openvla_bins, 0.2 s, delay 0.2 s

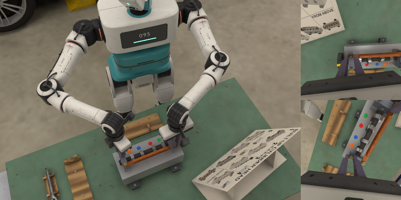R -125 219 1260, 2 54 84, 63 64 -43, 20. L 103 186 1272, 2 54 84, -88 41 -24, 20. Base. Camera 1342, -2 -54 -84

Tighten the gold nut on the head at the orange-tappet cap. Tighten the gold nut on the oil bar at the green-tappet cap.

128 128 128 126 80 53 40 128 128 128 126 79 52 40 128 128 128
